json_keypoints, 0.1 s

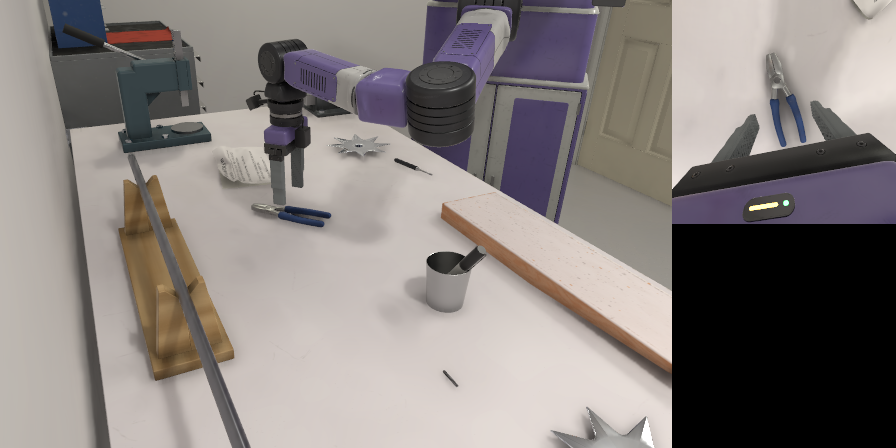R 555 -333 63, 0 0 -100, -100 -1 0, 80. Camera 1510 117 541, -83 -30 -47, -34 94 1
{"arm": {"points": [555.4, -333.2, 182.5, 605.2, -332.6, 62.4, 505.2, -333.4, 62.6]}}

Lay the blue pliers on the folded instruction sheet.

{"arm": {"points": [555.9, -333.3, 154.4, 605.6, -332.5, 34.3, 505.6, -333.8, 34.5]}}
